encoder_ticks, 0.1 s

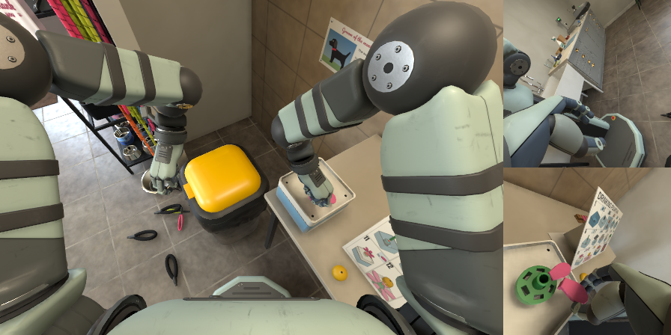R joints 132 -10 24 108 39 -55 136, 375 -168 167, 1 0 -100, -72 -69 -1, 24, tips 12 21 104, 19 59 105, 6 57 105, -8 36 47. L joints 131 9 33 98 68 -66 134, 388 200 230, 1 0 -100, 96 -28 1, 34, tips 12 -16 105, 20 -63 105, 6 -63 105, -9 -34 55. Torso joints 781. Base. Head 0 57. Camera 125 1 701, 54 0 -84, 0 -100 0
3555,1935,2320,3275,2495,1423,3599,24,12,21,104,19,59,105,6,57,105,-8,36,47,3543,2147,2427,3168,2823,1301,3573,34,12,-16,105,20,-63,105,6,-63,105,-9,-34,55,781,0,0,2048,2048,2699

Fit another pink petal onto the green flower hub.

3552,1935,2324,3274,2494,1423,3604,9,13,30,102,19,53,104,6,53,104,-8,35,47,3543,2148,2427,3168,2823,1301,3574,34,12,-16,105,20,-63,105,6,-62,105,-9,-34,55,781,0,0,2048,2046,2698
